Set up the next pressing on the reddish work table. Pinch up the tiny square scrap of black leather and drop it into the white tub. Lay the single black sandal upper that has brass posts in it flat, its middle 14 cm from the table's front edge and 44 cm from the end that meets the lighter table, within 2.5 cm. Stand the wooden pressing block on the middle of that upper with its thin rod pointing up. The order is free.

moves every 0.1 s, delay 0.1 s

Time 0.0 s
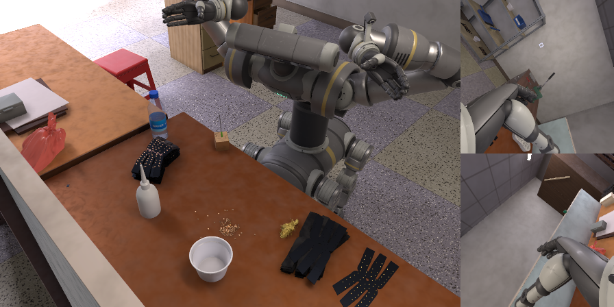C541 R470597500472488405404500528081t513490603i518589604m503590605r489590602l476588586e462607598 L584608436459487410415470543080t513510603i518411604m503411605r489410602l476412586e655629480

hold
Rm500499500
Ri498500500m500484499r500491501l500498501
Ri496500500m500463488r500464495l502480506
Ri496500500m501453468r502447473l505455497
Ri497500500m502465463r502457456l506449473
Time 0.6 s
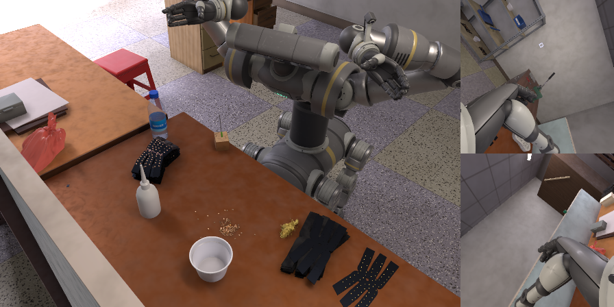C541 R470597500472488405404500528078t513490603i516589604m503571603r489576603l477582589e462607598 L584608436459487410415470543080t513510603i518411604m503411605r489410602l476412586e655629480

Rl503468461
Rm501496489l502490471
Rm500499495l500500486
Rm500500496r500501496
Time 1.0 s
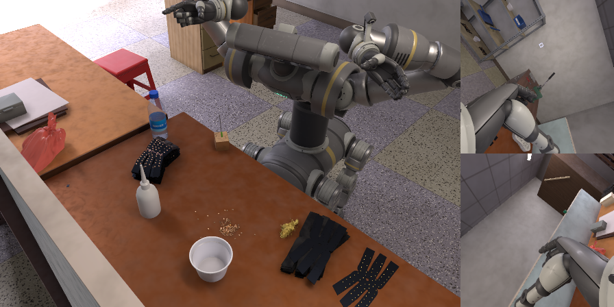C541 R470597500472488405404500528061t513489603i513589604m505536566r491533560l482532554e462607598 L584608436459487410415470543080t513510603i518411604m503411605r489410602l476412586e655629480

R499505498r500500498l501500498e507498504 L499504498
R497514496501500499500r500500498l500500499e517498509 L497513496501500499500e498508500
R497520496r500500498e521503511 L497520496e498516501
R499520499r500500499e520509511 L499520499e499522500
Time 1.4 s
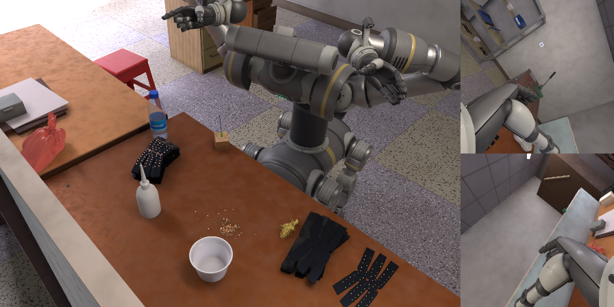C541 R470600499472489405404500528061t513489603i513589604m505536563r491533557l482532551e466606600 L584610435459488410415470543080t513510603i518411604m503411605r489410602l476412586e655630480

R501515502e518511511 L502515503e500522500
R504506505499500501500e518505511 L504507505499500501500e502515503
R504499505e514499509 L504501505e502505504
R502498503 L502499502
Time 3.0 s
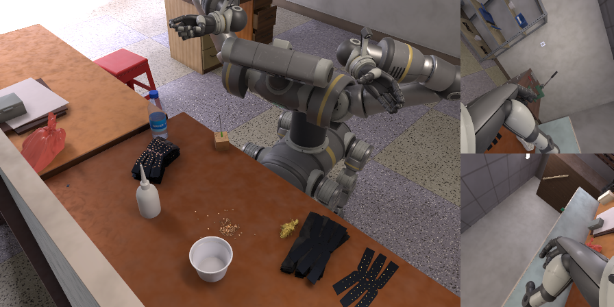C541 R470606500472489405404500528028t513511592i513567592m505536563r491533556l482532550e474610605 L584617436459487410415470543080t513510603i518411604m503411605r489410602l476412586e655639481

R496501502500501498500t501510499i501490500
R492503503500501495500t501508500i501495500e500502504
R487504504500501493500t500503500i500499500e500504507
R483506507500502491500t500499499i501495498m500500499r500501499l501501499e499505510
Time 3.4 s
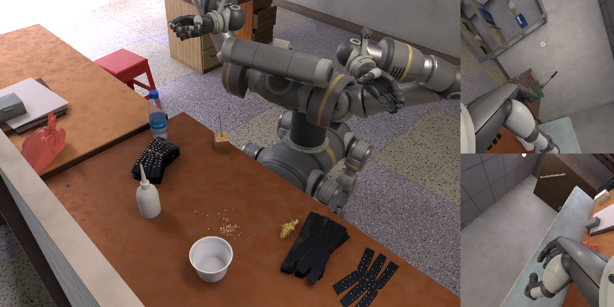C541 R468607501471490405404505529012t514522591i514557592m505536563r491533556l482532550e473610606 L584617436459487410415470543080t513510603i518411604m503411605r489410602l476412586e655639481

R479508509500502488500t499495500i500499500l501500500e498507512
R476510510500502484500t500499500i500499501e498509514
R474512512499502482500t500503500i500499500e498511515
R473514513498502479500t501511497i502490496m500500499r500500499l500500498e497513517
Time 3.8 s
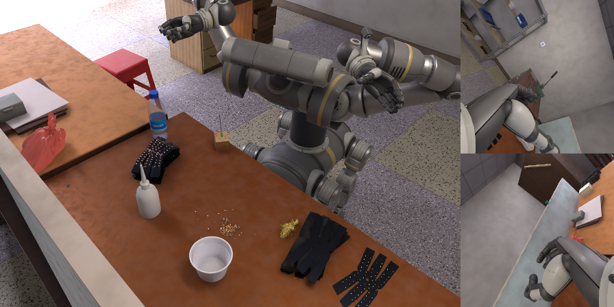C541 R458611505467496406408524532013t514520591i515556592m505536562r491534555l482533550e473614611 L584617436459487410415470543080t513510603i518411604m503411605r489410602l476412586e655639481

R472515515496501477500t500501500i499500500m500500501r500500501l500501500e496515518
R473517515495500474500t500500501i499503501e495517519
R474518515493499472500r500500501l500500501e495519519
R476519514490498470500e494521520
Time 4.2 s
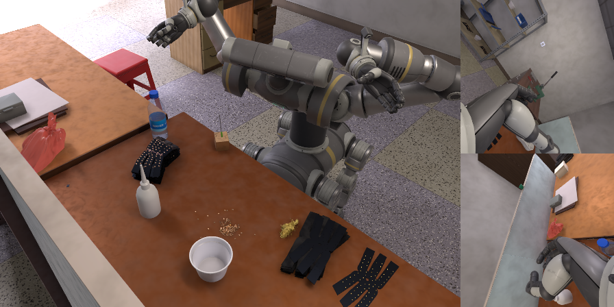C541 R447617510465501406421553530008t514524590i515553591m505536562r492534556l482533550e471620619 L584617436459487410415470543080t513510603i518411604m503411605r489410602l476412586e655639481

R478518514487497468500e493524520
R479516513485497466500e492526518
R480515510482496465500e490528516
R481512507479495464500e489530515
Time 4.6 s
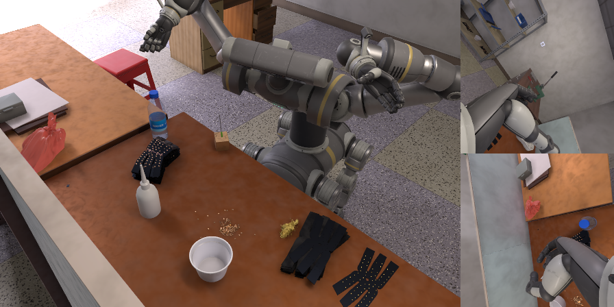C541 R437625517470497405460591510009t514524591i514556591m505536563r492534556l482533550e468631627 L584617436459487410415470543080t513510603i518411604m503411605r489410602l476412586e655639481

R481508506477495464500e488532512
R479505505475496463500e487533509
R476503503473497462500e486534506
R473500503472497462500e485533503
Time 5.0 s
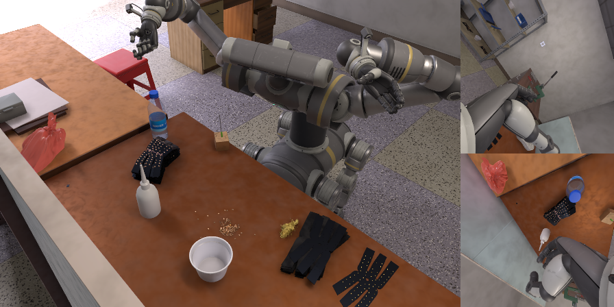C541 R429628519471481406507597478009t514524591i514556591m505536563r492534556l482533550e463644632 L584617436459487410415470543080t513510603i518411604m503411605r489410602l476412586e655639480

R469501501472498461500e483534499
R463504499473499461500e482533495
R459508497474501461500
R456512495476502460500
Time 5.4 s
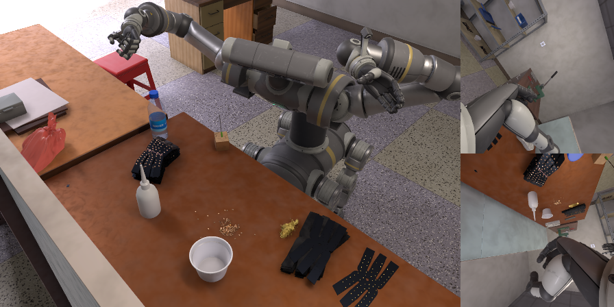C541 R412629520454463420560553441009t514524591i514556591m505536563r492534556l482533550e455659632 L584617436459487410415470543080t513510603i518411604m503411605r489410602l476412586e655639480

R455518491478503460500
R454526487481504460500
R455533482485505461500
R458538478489505462500
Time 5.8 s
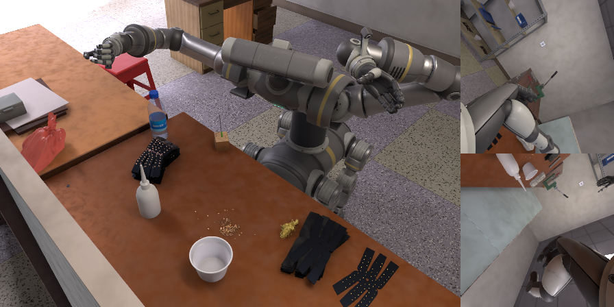C541 R392638516430475433570491430009t514524591i514556591m505536563r492534556l482533550e447671626 L584617436459487410415470543080t513510603i518411604m503411605r489410602l476412586e655639481

R463544475492505463500e483515476 Le501500500
R469548472495505464500e484511475
R474549469498506465500e485508474
R480554468501505467500
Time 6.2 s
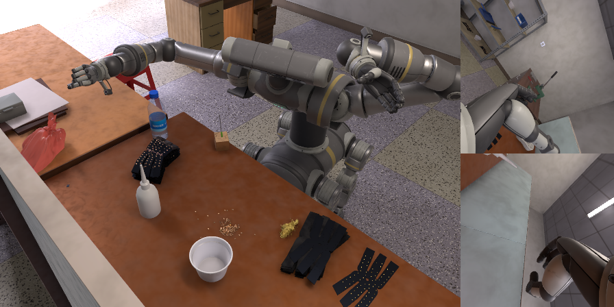C541 R376658505421510440548449428009t514524591i514556591m505536563r492534556l482533550e440677616 L585617436459486410415470543080t513510603i518411604m503411605r489410602l476412586e655639481

R487551471503505470500
R493548473505505472500e490497476
R497546476507504475500e491496477
R499544478508503477500e492497477
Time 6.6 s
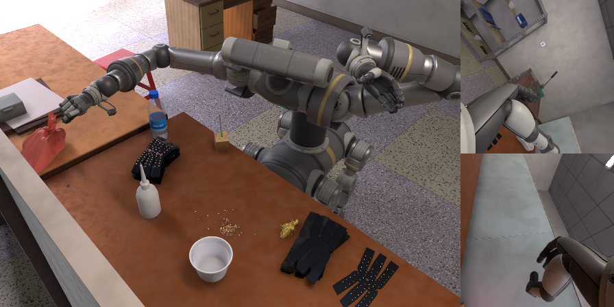C541 R371681493429547447517438423009t514524591i514556591m505536563r492534556l482533550e434678605 L585617436459487410415470543080t513510603i518411604m503411605r489410602l476412586e655639481

R502540482509504479500e493494478
R505534485509504481500e495492481
R505529489508503484500e496491483
R505527491508503486500e497491485
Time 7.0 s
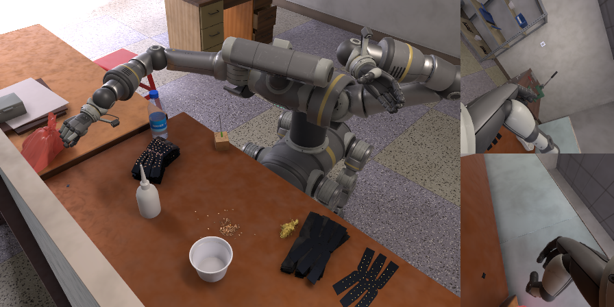C541 R373699486445572458495447415009t514524591i514556591m505536563r492534556l482533550e431676595 L585617436459487410415470543080t513510603i518411604m503411605r489410602l476412586e655639481

R505522494507503488500e497492486
R505518496507503490500e498494489
R504514497506502491500e498495489
R503511498505502493500e499495492
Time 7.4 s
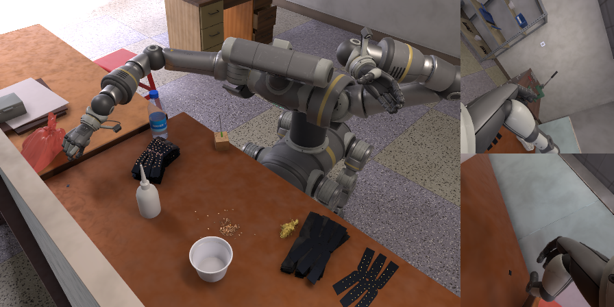C541 R375709484457585469482458411009t514524591i514556591m505536563r492534556l482533550e430672589 L584617436459487410415470543080t513510603i518411604m503411605r489410602l476412586e655639481

R502507499503501495500e499495493
R502506500502501497500
R501503500502501498500
R501502500501500499500
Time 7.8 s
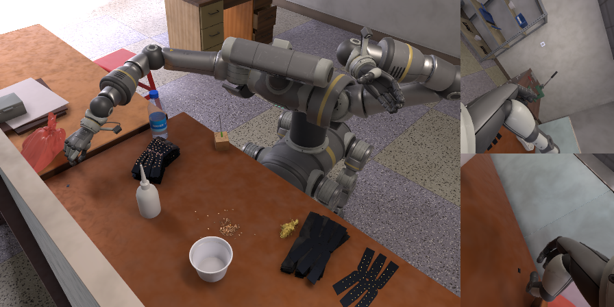C541 R376712484462589473478464409009t514524591i514556591m505536563r492534556l482533550e430671587 L584617436459487410415470543080t513510603i518411604m503411605r489410602l476412586e655639481

hold
hold
R498502498503498502500
R496506495506495504500e498506490
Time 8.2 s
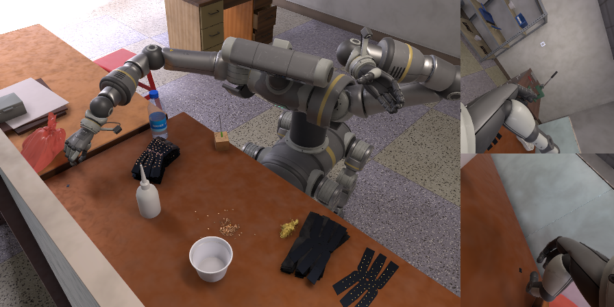C541 R376712484463589474478464409009t514524591i514556591m505536563r492534556l482533550e430671587 L584617436459487410415470543080t513510603i518411604m503411605r489410602l476412586e655639481

R494510493508492505500e498506486
R493513493510491506500
R493513492512490507500
R492514491512490507500
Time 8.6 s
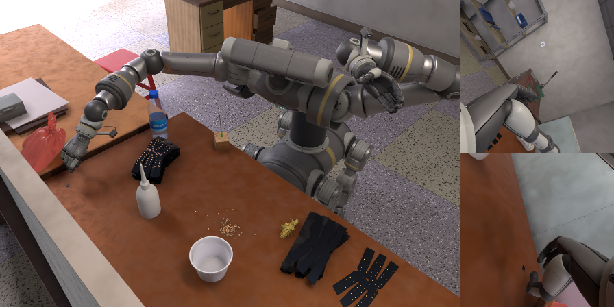C541 R373716481458589481492476403009t514524591i514556591m505536563r492534556l482533550e429672581 L584617436459487410415470543080t513510603i518411604m503411605r489410602l476412586e655639481

R492514491512490507500
R493512492511490507500
R494510493509491506500
R494509495507493505500
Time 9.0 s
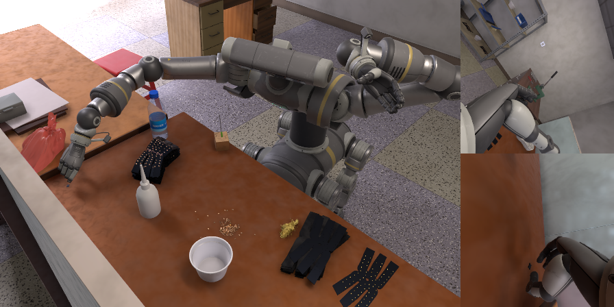C541 R370722478452587490509493401009t514524591i514556591m505536563r492534556l482533550e429674571 L584617436459487410415470543080t513510603i518411604m503411605r489410602l476412586e655639481

R495509495505496503500
R496507495503498501500
R498504497
R499502500
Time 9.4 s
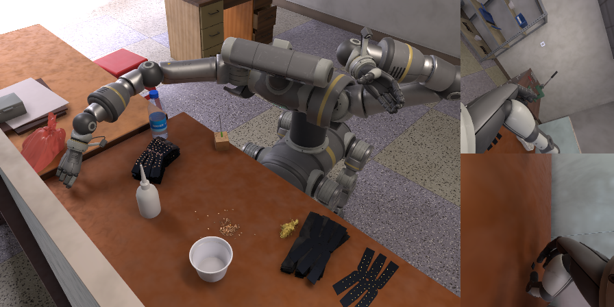C541 R368725476449586493514500401009t514524591i514556591m505536563r492534556l482533550e429676565 L584617436459487410415470543080t513510603i518411604m503411605r489410602l476412586e655639481

hold
hold
R498504495
R496507492
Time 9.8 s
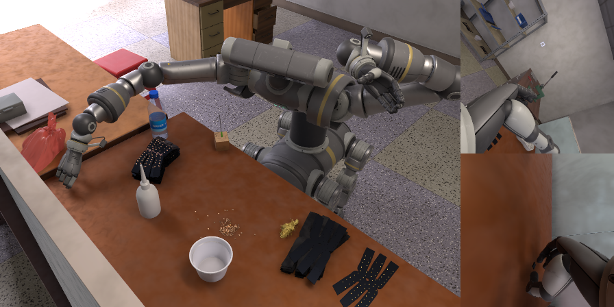C541 R368726476449586493514500401009t514524591i514556591m505536563r492534556l482533550e429677564 L584617436459487410415470543080t513510603i518411604m503411605r489410602l476412586e655639481

R497508493
R499506497
R500507499t501499500
Ri500500501
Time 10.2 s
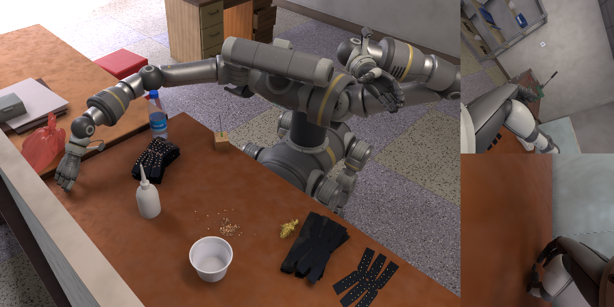C541 R367727473449586492514500401009t513524590i515555591m505536563r492534556l482533550e430679561 L585617436459487410415470543080t513510603i518411604m503411605r489410602l476412586e655639481

hold
R500506500t502499501i500501502
hold
R501503502501499500500
R502501504501498500500t502501501i500500502
R502501503501498500500t500504501i500496501
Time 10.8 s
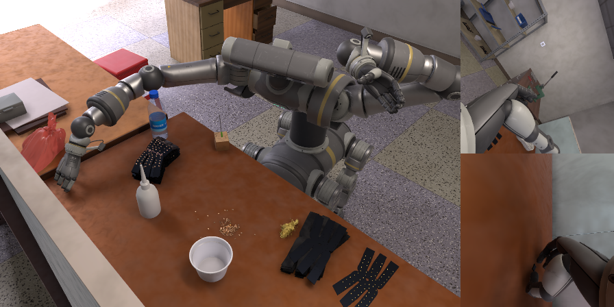C541 R367727474449586492515500401010t514523590i515555592m505536563r492534556l482533550e430679561 L584617436459487410415470543080t513510603i518411604m503411605r489410602l476412586e655639481

R501502502500498500500t500505500
Ri501494500
Ri501494500
Ri501494500
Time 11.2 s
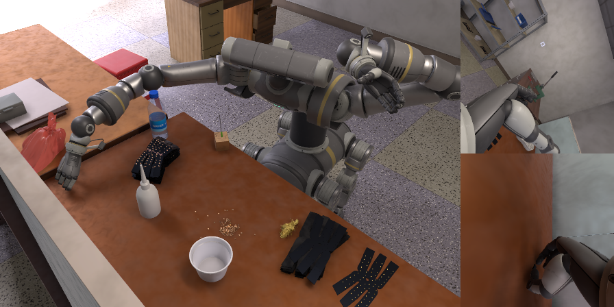C541 R367727474449586490517499402003t515528591i515551592m505536563r492534556l482533550e429679562 L585617436459487410415470543080t513510603i518411604m503411605r489410602l476412586e655639481

Rt500501500i501494500
Rt500502500i501495499
Rt500499500i500499500
Rt500502498i500497498m500500499r500500499l500500499
